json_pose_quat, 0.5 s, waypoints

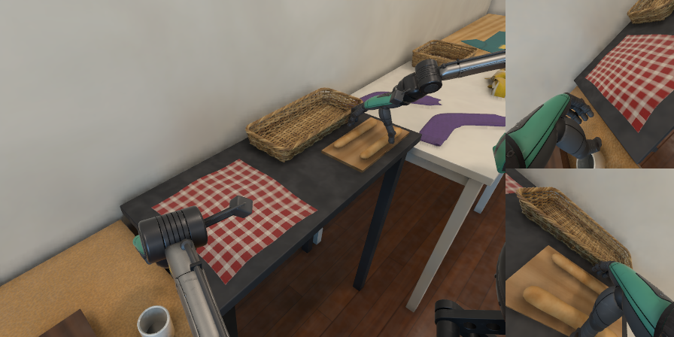R 410 -470 881, 0 0 -100, 92 -40 0, 96, tips 15 -19 119, 21 114 120, 4 115 120, -12 115 117, -28 112 97. L 648 155 909, -1 0 -100, -82 57 0, 41, tips 15 -19 124, 21 -74 126, 4 -75 125, -12 -75 122, -27 -77 109. Base. Camera 378 420 1396, 33 -71 -61, -91 -41 -2
{"right": {"position": [0.410, -0.470, 0.881], "rotation": [0.001, 0.836, 0.548, -0.001], "gripper": 0.096, "thumb": [0.015, -0.019, 0.119], "index": [0.021, 0.114, 0.120], "middle": [0.004, 0.115, 0.120], "ring": [-0.012, 0.115, 0.117], "little": [-0.028, 0.112, 0.097]}, "left": {"position": [0.648, 0.155, 0.909], "rotation": [0.003, 0.466, -0.885, 0.000], "gripper": 0.041, "thumb": [0.015, -0.019, 0.124], "index": [0.021, -0.074, 0.126], "middle": [0.004, -0.075, 0.125], "ring": [-0.012, -0.075, 0.122], "little": [-0.027, -0.077, 0.109]}, "base": [0.000, 0.000, 0.000]}

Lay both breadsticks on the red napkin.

{"right": {"position": [0.411, -0.470, 0.855], "thumb": [0.015, -0.020, 0.118], "index": [0.021, 0.114, 0.119], "middle": [0.004, 0.114, 0.121], "ring": [-0.013, 0.115, 0.117], "little": [-0.028, 0.112, 0.096]}, "left": {"index": [0.021, -0.075, 0.126]}}
